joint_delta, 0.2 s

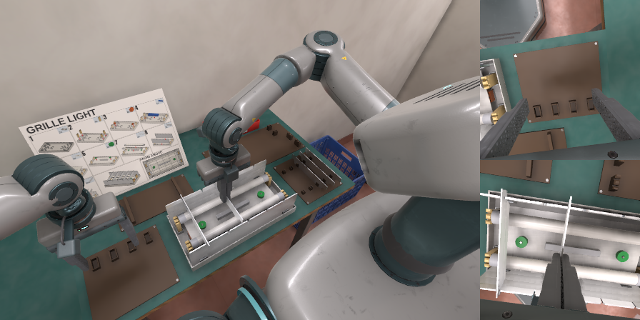R joints 102 11 -99 121 -83 79 -74, 421 33 132, 0 -1 -100, 3 -100 1, 1. L joints 128 70 -123 139 100 -82 -114, 395 345 166, 0 0 -100, -3 100 0, 100. Torso joints 610. Base. Camera 54 221 734, 57 -37 -73, -51 -86 3

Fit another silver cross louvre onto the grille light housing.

R497458504466500497509499 L501499501500502500500500 T499 B500500500
